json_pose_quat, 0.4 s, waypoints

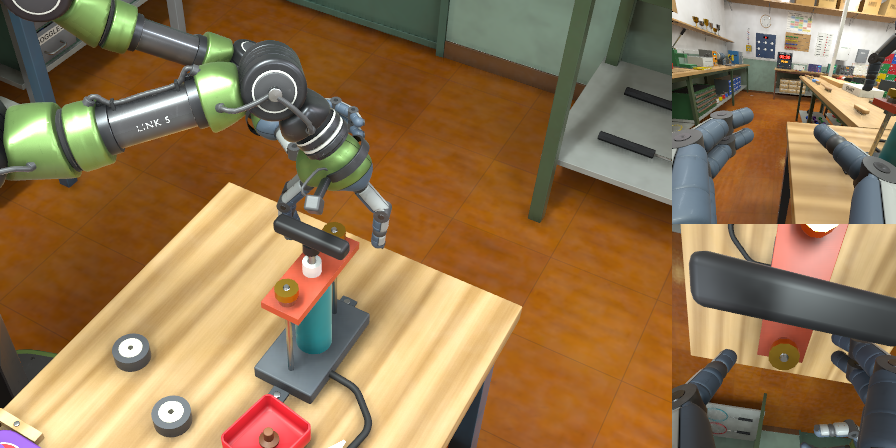R 615 -19 186, 0 0 -100, -100 2 0, 95, tips 0 -57 146, 12 55 147, -12 55 147. L 580 199 150, 94 -34 0, -34 -94 1, 60, tips 0 39 146, 12 -38 146, -12 -38 147. Base. Camera 778 -795 1003, -14 69 -71, 98 20 0
{"right": {"position": [0.615, -0.019, 0.186], "rotation": [0.001, -0.700, 0.714, 0.002], "gripper": 0.095, "thumb": [0.000, -0.057, 0.146], "index": [0.012, 0.055, 0.147], "middle": [-0.012, 0.055, 0.147]}, "left": {"position": [0.580, 0.199, 0.150], "rotation": [0.124, 0.698, -0.120, 0.695], "gripper": 0.060, "thumb": [0.000, 0.039, 0.146], "index": [0.012, -0.038, 0.146], "middle": [-0.012, -0.038, 0.147]}, "base": [0.000, 0.000, 0.000]}

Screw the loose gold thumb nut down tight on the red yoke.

{"right": {"position": [0.615, -0.020, 0.186], "rotation": [0.001, -0.699, 0.715, 0.002], "gripper": 0.063, "thumb": [0.000, -0.041, 0.146], "index": [0.012, 0.036, 0.147], "middle": [-0.012, 0.038, 0.147]}, "left": {"position": [0.581, 0.199, 0.150]}}
